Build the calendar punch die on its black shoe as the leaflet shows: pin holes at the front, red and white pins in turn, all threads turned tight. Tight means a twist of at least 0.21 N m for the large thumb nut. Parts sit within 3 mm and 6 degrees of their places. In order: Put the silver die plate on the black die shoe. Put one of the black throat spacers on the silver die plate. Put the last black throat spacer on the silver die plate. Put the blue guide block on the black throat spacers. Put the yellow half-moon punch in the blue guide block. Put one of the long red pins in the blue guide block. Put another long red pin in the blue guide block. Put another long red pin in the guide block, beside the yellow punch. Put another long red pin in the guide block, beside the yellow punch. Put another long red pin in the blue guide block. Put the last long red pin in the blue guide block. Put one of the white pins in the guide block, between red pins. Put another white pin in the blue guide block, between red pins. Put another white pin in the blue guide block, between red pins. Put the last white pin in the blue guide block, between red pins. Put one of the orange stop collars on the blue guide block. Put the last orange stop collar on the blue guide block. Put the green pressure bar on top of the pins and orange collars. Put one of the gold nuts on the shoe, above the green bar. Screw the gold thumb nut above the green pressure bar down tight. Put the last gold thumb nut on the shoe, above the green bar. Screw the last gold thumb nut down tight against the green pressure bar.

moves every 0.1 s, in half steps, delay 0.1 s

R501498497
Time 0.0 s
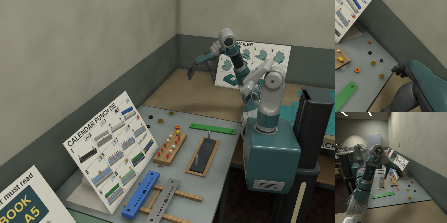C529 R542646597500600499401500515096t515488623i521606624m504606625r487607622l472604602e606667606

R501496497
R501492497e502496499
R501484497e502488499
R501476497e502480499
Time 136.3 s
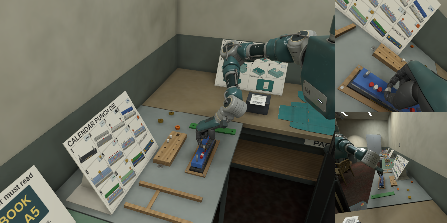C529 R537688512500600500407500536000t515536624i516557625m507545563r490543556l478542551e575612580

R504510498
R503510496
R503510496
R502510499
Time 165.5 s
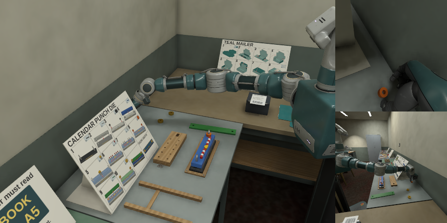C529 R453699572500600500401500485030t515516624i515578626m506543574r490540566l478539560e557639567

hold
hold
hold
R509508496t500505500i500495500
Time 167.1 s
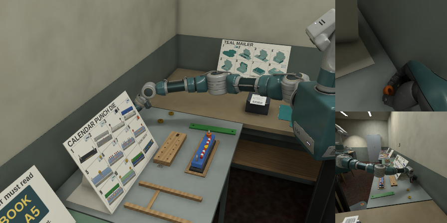C529 R454704571500600500401500485010t515528625i516563627m506543574r490540566l478539560e558641568

R504498498t501513496i502487495
R506478499m500500497r500500497l501501497
R506450499t501511497i501490497m500500497r500500497
R504422498t501507498i500493498m500500497r500500497l500500498
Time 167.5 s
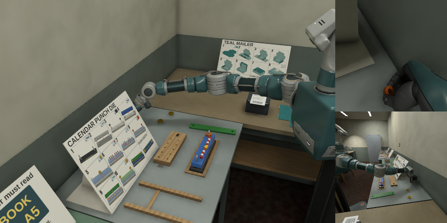C529 R454701572500600500401500485009t515529624i516561626m506544571r490540563l479540557e559639569

R505408496t501506499i500494499m500500497r500500497l500500498
R505400496m500500497r500501498l500500498
R505400496l500501498e500456504
R511400490500502500500l500501499e507456510
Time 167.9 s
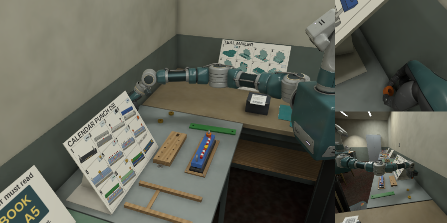C529 R454682571500600500401500485010t515528624i515561626m506544567r490541560l479540554e560630572

R522404481500506500500e516460519
R539414466500510500500e528468531
R554428451500514500500t501508498i501493497e535474536
R567452436502516499500t501509498i501491497m500500499r500501499e543482537
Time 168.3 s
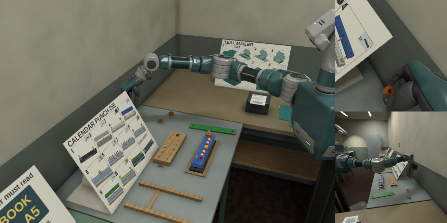C529 R459663566499600500400499490010t515528624i515561626m506544567r490541559l478541553e567623579

R574472428500518500500t501510498m500501498r500501498l500500499e541490534
R579488424499518498500t502511497i502490497m500501497l500501498e538496528
R580496423499516498500t502512497i502488497r500501498e530494521
R580500421499516498500t502513497i502488496m500500498
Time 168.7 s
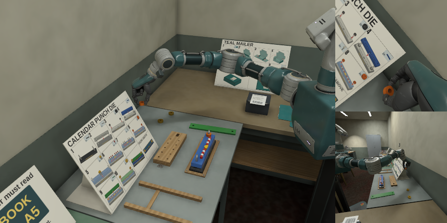C529 R475658552499600500400499503009t516529624i516561626m506545564r490542558l478541552e576621586

R581500420499516498500t501512497
R581500420499518498500
R580500421499518498500
R580500421500516500500
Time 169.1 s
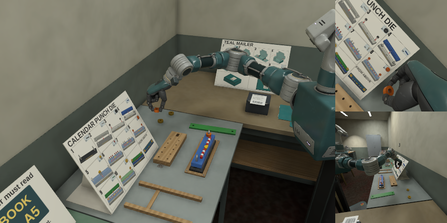C529 R491658536499600500401499516009t516529624i516561626m506545563r490543557l478542551e578620587

R580500421499516498500
R580502421501516497500
R579502419501516497500e466486476
R578506422499516498500e460488468
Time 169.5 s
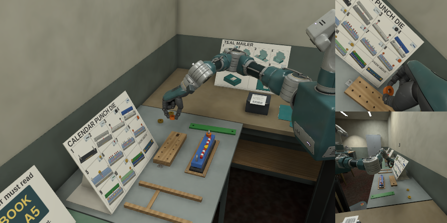C529 R508658520499600500404499528009t516529624i516561626m506545563r490543557l478542551e573619584

R575510426499516498500
R568524434501516497500
R558538441501514497500
R544552454499512498500
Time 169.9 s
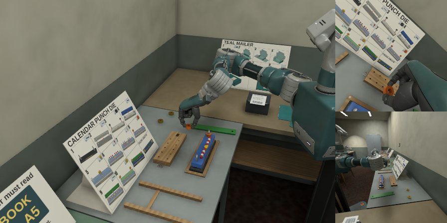C529 R523661505499600500408499539009t516529624i516561626m506545563r490543557l478542551e563619575

R533560466499510498500t500511497i501490497r499500499l500500499
R523562480t500510498i501491498
R515560486t500506499i501495499m500500501l501500500e491524486
R509554491m500500502r500500502l501499502
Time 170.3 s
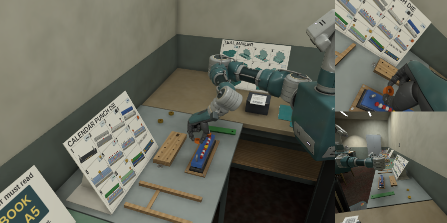C529 R529674499500600500410500544009t515529624i515562626m506545563r490543556l478542551e558625570

R505546496i501493498m500499503
R504528498r500499502
hold
hold
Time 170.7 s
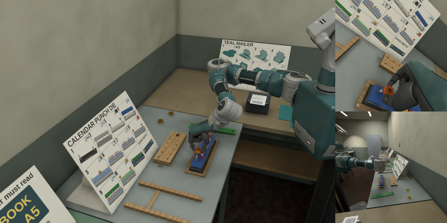C529 R529682498500600500410500544009t515528625i516562626m506544566r490542558l478541553e558628570

R501498497
hold
R498500496
R497500495
R497500493
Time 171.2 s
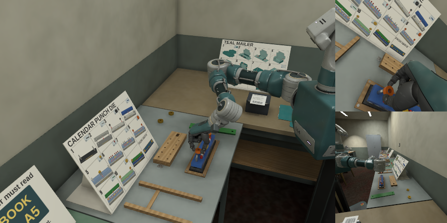C529 R529682498500600500410500544009t515528625i516562626m506544566r490542558l478541553e558628569

R497498493
R497498495
hold
hold
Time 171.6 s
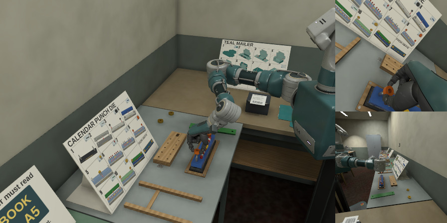C529 R528682497500600500410500544009t515528625i516562626m506544566r490542558l478541553e557628568

hold
R504502498
R504506498
R503510496
R501512497
R502512499
